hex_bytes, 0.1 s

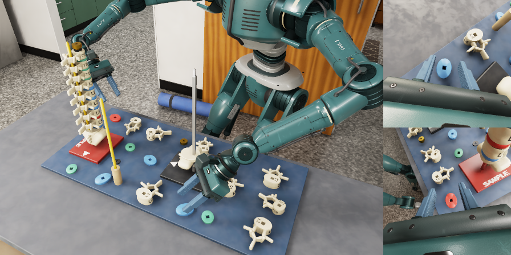R -288 585 937, 51 69 -51, -70 0 -71, 48. L -17 646 523, -70 70 -17, -23 0 97, 48. Base. Camera 701, 0 61 79, 100 0 0

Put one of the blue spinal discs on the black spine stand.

8008008008008008009127AC7FA85380B8017F6903800800800
